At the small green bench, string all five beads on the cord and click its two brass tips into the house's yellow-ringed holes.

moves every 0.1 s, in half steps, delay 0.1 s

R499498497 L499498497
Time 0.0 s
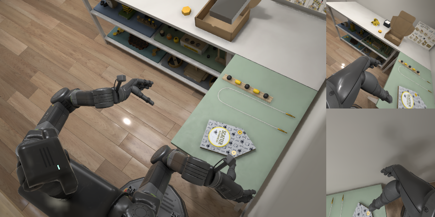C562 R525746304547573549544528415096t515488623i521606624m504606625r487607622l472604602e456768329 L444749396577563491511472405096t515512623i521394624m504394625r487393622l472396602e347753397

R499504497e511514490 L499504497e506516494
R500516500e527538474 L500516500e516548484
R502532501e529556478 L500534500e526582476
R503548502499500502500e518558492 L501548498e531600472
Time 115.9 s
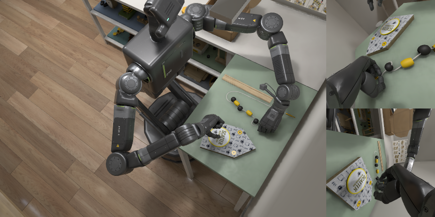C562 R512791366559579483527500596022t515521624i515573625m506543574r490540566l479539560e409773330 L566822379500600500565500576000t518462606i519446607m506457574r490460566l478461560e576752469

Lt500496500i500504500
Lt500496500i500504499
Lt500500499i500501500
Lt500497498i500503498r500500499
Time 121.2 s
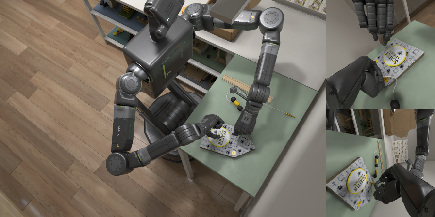C562 R512791366559579483527500596022t515521624i515573625m506543574r490540566l479539560e409773330 L537809371500600500554500584000t518461607i519449608m506455563r490457556l478458551e573736461

hold
hold
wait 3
L497502504
L497506506
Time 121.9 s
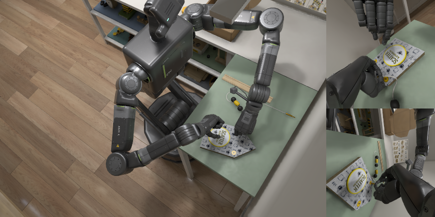C562 R512791366559579483527500596022t515521624i515573625m506543574r490540566l479539560e409773330 L537809371500600500554500584000t518461607i519449608m506455563r490457556l478458551e573736461

L496510509
L498510508
Li501504498m500500501r500500501l500500501
hold
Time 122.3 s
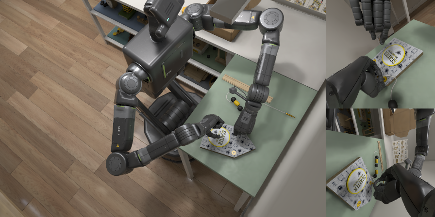C562 R512791366559579483527500596022t515521624i515573625m506543574r490540566l479539560e409773330 L536811372500600500554500584000t518461607i519449608m506455563r490457556l478458551e573737461

Li501505498
hold
Lm500500499r500499499
L501500502t500495497i500504498m500500501r500499500
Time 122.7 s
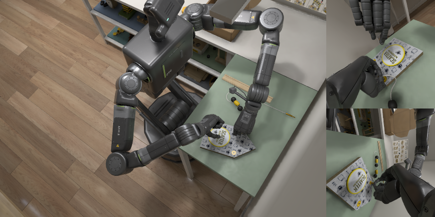C562 R512791366559579483527500596022t515521624i515573625m506543574r490540566l479539560e409773330 L536811372500600500554500584000t518461607i520449608m506455564r490457557l478458551e573737461

L499494503t500499498i500498499m500501504r500500502l501502502
L499490503t500504500i499493500m500500506r500502507l501502506
L499490503t500506501i499491501m500501509r500503508l500501504
L500486500t500506501l500501503e498486501
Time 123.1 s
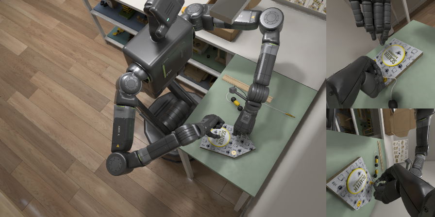C562 R512791366559579483527500596022t515521624i515573625m506543574r490540566l479539560e409773330 L536810372500600500554500584000t518462606i519445607m506456568r490459561l479460555e573737461

L504478498m500501504r500501503l500500502
L507476496m500500502r500500502
L509482495l501500502
L507490496
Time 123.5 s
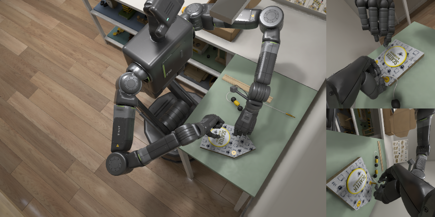C562 R512791366559579483527500596022t515521624i515573625m506543574r490540566l479539560e409772330 L537806371500600500554500584004t518467607i518439608m506457574r490460566l478461558e573734461

hold
Ll500500501
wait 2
Lt500495500i501506500
hold
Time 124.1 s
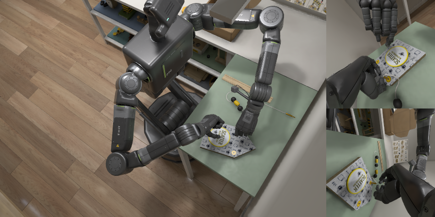C562 R512791366559579483527500596022t515521624i515573625m506543574r490540566l479539560e409772330 L538806371500600500554500584004t518467607i518439608m506457574r490460566l478461559e573735461

hold
Li500506499
hold
Lt500499500
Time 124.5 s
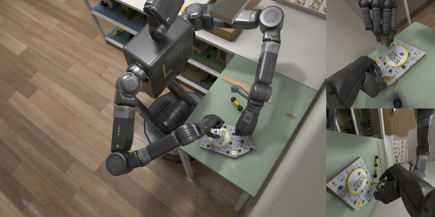C562 R512791366559579483527500596022t515521624i515573625m506543574r490540566l479539560e409772330 L538806371500600500554500584000t518462607i519447608m506457574r490460566l478461559e573735461

L500502500t500496500i500501500
L500508500
L498516501t500495500
L499518503t500498498i501503498m500500499r500500499l501500499
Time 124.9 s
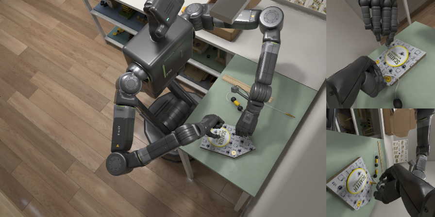C562 R512791366559579483527500596022t515521624i515573625m506543574r490540566l479539560e409772330 L538807370500600500554500584000t518460607i519448608m507457574r490460566l478461559e573735461

L499522503m500500497r500500497l501500498
L499526503t501492494i502511493l501500497
L500530504t502484490i503517488m500500497r500500497
L503534505t503480488i504520486m500500497r500500497l500500498
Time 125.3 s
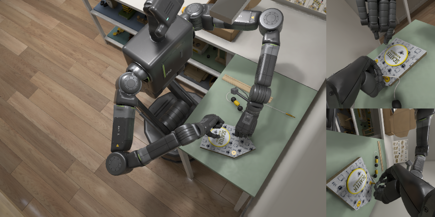C562 R512791366559579483527500596022t515521624i515573625m506543574r490540566l479539560e409772330 L537809370500600499554501584000t518459605i520449607m507457572r490460564l479461558e573737460

L500530504t503481488m500500497r500500497l500500498
L499528507m500500497r500500497l501499498
Lm500500497r500500497l501499498
L501528506m500500497l500499498
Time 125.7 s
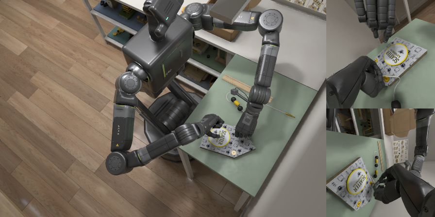C562 R512791366559579483527500596022t515521624i515573625m506543574r490540566l479539560e409772330 L538811370500600499554501584000t518459604i520450606m507457569r490460561l479460555e573738460

Lm500500497r500499497l500500498
L501524506i504518487r500500498l500500498
L501508506t502487493i503512492m500500501r500500501l500500501
L502488508t501499499i500499498m500500502r500500504l500501502e500482504
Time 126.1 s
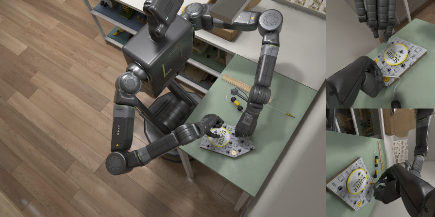C562 R512791366559579483527500596022t515521624i515573625m506543574r490540566l479539560e409773330 L538811370500600499554501584000t518459604i520449606m507456565r490460558l479460552e573738460

L513466511t500508503i499490501m500500507r500500504l500501505
L527448517500502500500t500510503i498488501r500498505
L558444533t500509503i499492502r500499504
L585454545500504500500t500503500m499500502l500500502
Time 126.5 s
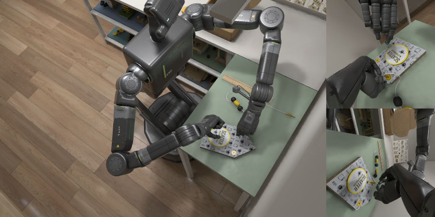C562 R512791365559579483527500596022t515521624i515573625m506543574r490540566l479539560e409772330 L541804372500600500555500584003t518466607i518440607m507457571r490459563l478461557e575735465

L610470555500506500500m499500502e518512568
L619482557500508500500m500500502r500501501l500500502e514518561
L620492561500506500500e511520555
L620498561500506500500l501500501e508522545
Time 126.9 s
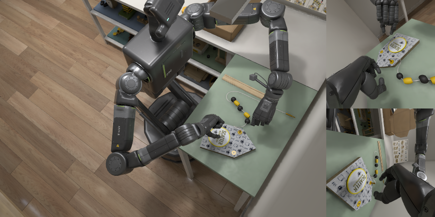C562 R512791366559579483527500596022t515521624i515573625m506543574r490540566l479539560e409773330 L559799381500600500557500582005t518467606i518438608m506457573r490459565l478461558e577737475

L620506561500506500500e505524536
L617512558500506500500e503526523
L608524554502506499500e500526509
L593538548502506499500e499528498
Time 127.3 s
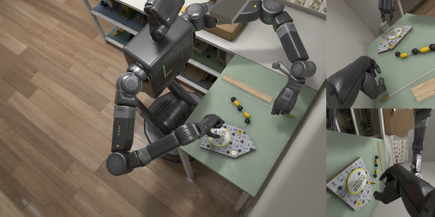C562 R512791366559579483527500596022t515521624i515573625m506543574r490540566l479539560e409773330 L582800392500600499560501580005t518467606i518438608m507457574r490460566l479461559e578742483

L568546534
L540548520
L515532508
hold
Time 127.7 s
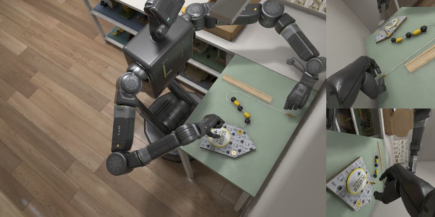C562 R512791366559579483527500596022t515521624i515573625m506543574r490540566l479539560e409773330 L597809399500600500563500578005t518467606i518438608m507457574r490460566l479461559e578748482

hold
hold
hold
L488514490500496500500
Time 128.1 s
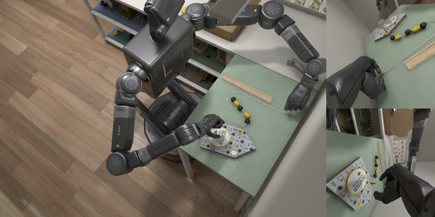C562 R512791366559579483527500596022t515521624i515573625m506543574r490540566l479539560e409772330 L597810399500600500563500578005t518467606i518438608m507457574r490460566l479461559e578748482

L476530481500492500500
L468548474500490500500
L473550476499490498500
L480546483497492499500e499516489
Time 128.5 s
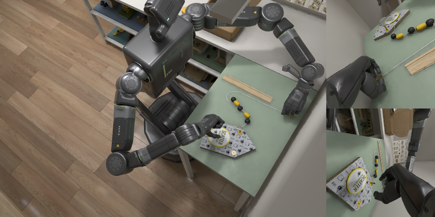C562 R512791366559579483527500596022t515521624i515573625m506543574r490540566l479539560e409773330 L593817396500600500559500581005t518467606i518438608m507457574r490460566l479461559e578750481

L489534492e498512492
L495518498
L498506501500500500500
L499502503
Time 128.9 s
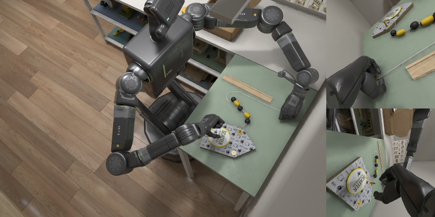C562 R512791366559579483527500596022t515521624i515573625m506543574r490540566l479539560e409772330 L591822394500600499556501583004t518467606i518439607m507457574r490460566l479461559e577753479

hold
hold
Lt500496500i500504501
hold
Lt500496500i500504500
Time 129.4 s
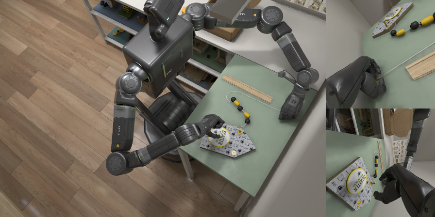C562 R512791366559579483527500596022t515521624i515573625m506543574r490540566l479539560e409772330 L591822393500600499557501582004t518467606i518440607m507457574r490460566l479461559e577753479

Li501505500
Lt500498500
Li501504500
Lt500498500i500504500
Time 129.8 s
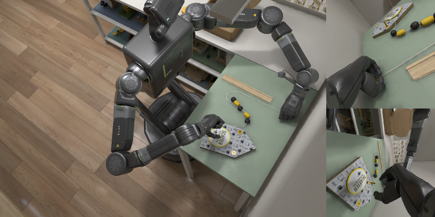C562 R512791366559579483527500596022t515521624i515573625m506543574r490540566l479539560e409772330 L591822393500600499557501582000t518463606i519445607m507457574r490460566l479461559e577753479

Lt500497500i500504500
Lt500496500i500504500
Lt500496500
Lt500495500i501504499
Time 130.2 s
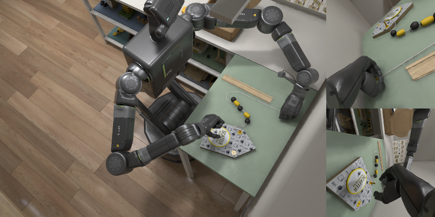C562 R512791366559579483527500596022t515521624i515573625m506543574r490540566l479539560e409772330 L591822393500600499557500582000t518461607i519448608m507457574r490460566l479461559e577753479

Lt500498498i500502499
Lt501495497i501505497m500500497r500500497l500500498
Lt501494496
L500498504m500500497r500500497l501500497
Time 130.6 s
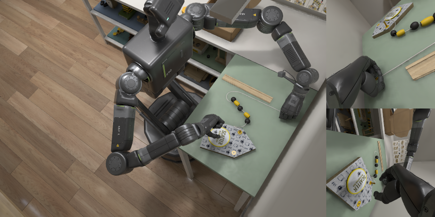C562 R512791366559579483527500596022t515521624i515573625m506543574r490540566l479539560e409772330 L591822393500600499557500582000t518461607i519449608m507457573r490460565l479461559e577753479

L501486502m500500497r500500497
L500470500m500500497l501499498
L500452496i501505497m500500497r500500497l500500498
L497440495500502500500m500500497r500500497l500500498
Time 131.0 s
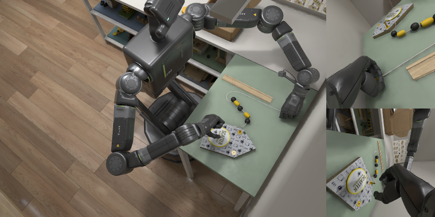C562 R512791366559579483527500596022t515521624i515573625m506543574r490540566l479539560e409772330 L592819393500600500557500582000t518461607i519449608m507456569r491460561l479460556e578751480

L494428492500506500500m500500497l500500498
L489418488500508500500m500500497r500499497l500499498e502460490
L482410483500510500500m500500497l500499498e499454485
L464412471500512500500m500499498r499499498
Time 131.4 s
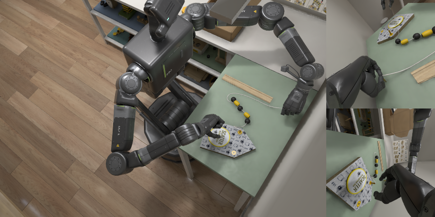C562 R512791366559579483527500596022t515521624i515573625m506543574r490540566l479539560e409772330 L591808392500600500559500581000t518461607i520449608m507456565r491460558l479460553e578746479

L441422457500514500500m500499498r499499499l500499499
L419444446500516500500m500499499l500499499
L409462440500516500500r500498499e489480449
L403474436500518500500e485482442
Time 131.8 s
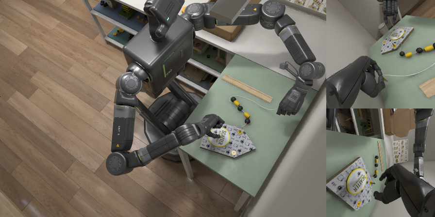C562 R512791366559579483527500596022t515521624i515573625m506543574r490540566l479539560e409772330 L581793384500600500566500575000t518461607i520449608m507455563r490459557l478459552e577740474

L404484438500516500500e482486437
L402492439500516500500e479492434
L401496437500516500500e474498430
L401502437500516500500e470500426
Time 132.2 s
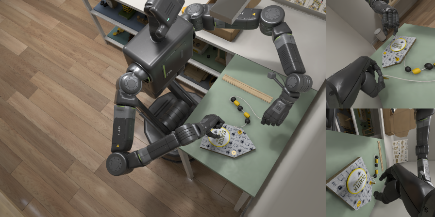C562 R512791366559579483527500596022t515521624i515573625m506543574r490540566l479539560e409772330 L563790372500600500574500567000t518461607i520449608m507455563r490457556l478458551e574736462

L402504439498516501500e467502429
L408508442498514501500
L415514446498514501500
L425518452500512500500
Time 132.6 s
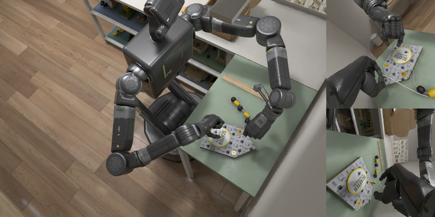C562 R512791366559579483527500596022t515521624i515573625m506543574r490540566l479539560e409773330 L544791359500600500581500559000t518461607i520449608m507455563r490457556l478458551e568737448

L436522459500512500500
L446522467498510501500e467514454
L457526475498508501500
L470524482
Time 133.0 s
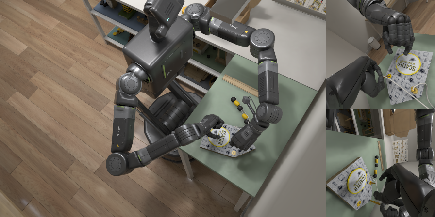C562 R512791365559579483527500596022t515521624i515573625m506543574r490540566l479539560e409773330 L531795351500600500585500553000t518461607i520449608m507455563r490457556l478458551e560740437

L481520490499504498500
L491512496
L496506500
hold
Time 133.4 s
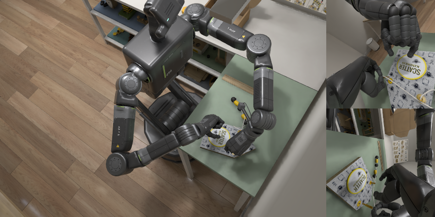C562 R512791366559579483527500596022t515521624i515573625m506543574r490540566l479539560e409773330 L527799348500600500587500550000t518461607i520449608m507455563r490457556l478458551e557742433

hold
hold
hold
hold
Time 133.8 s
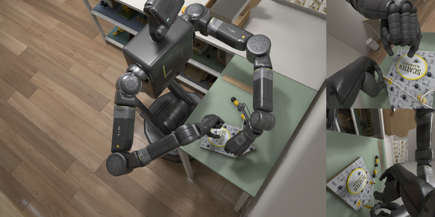C562 R512791366559579483527500596022t515521624i515573625m506543574r490540566l479539560e409773330 L526800347500600500587500550000t518461607i520449608m507455563r490457556l478458551e557743433

hold
L501500502
L501504502
L501510502
L501512502
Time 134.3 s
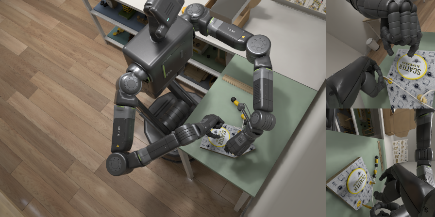C562 R512791366559579483527500596022t515521624i515573625m506543574r490540566l479539560e409773330 L527800347500600500587500550000t518461607i520449608m507455563r490457556l478458551e557743433

L502512504
L502512504
L502512504
L499514503
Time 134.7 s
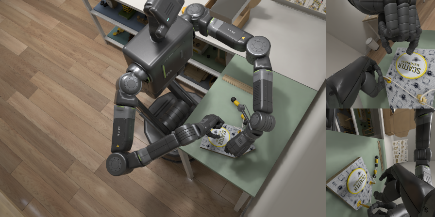C562 R512791366559579483527500596022t515521624i515573625m506543574r490540566l479539560e409773330 L527803347500600500587500550000t518461607i520449608m507455563r490457556l478458551e557745433

L497516504
L496520505
L497522506
L497522506
